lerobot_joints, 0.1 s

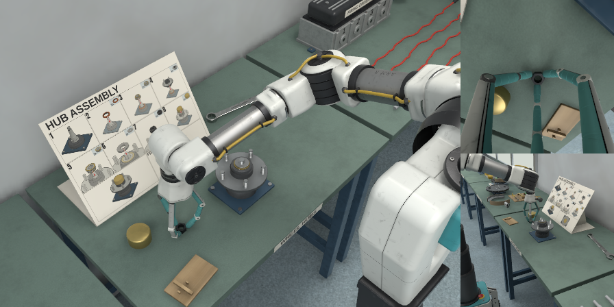R joints 67 11 -99 89 67 -77 -103, 521 80 13, 0 0 -100, -100 -9 0, 24, tips 0 -18 199, 17 10 199, -15 9 200. Torso joints 480. Base. Camera -103 490 1043, 51 -48 -72, -68 -73 0
{"j1.pos": 67.5, "j2.pos": 11.2, "j3.pos": -99.0, "j4.pos": 88.5, "j5.pos": 67.3, "j6.pos": -76.7, "j7.pos": -103.2, "grip.pos": 14, "thumb_x.pos": 0.0, "thumb_y.pos": -18.3, "thumb_z.pos": 199.2, "index_x.pos": 16.7, "index_y.pos": 9.7, "index_z.pos": 199.2, "middle_x.pos": -15.4, "middle_y.pos": 8.7, "middle_z.pos": 199.5, "t1.pos": 480.2, "forward.pos": 0.0, "left.pos": 0.0, "turn_left.pos": 0.0}

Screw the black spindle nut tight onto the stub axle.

{"j1.pos": 67.5, "j2.pos": 11.2, "j3.pos": -99.0, "j4.pos": 88.5, "j5.pos": 67.3, "j6.pos": -76.7, "j7.pos": -103.2, "grip.pos": 4, "thumb_x.pos": 0.0, "thumb_y.pos": -13.3, "thumb_z.pos": 198.8, "index_x.pos": 11.2, "index_y.pos": 6.8, "index_z.pos": 198.3, "middle_x.pos": -11.8, "middle_y.pos": 6.9, "middle_z.pos": 199.5, "t1.pos": 480.3, "forward.pos": 0.0, "left.pos": 0.0, "turn_left.pos": 0.0}
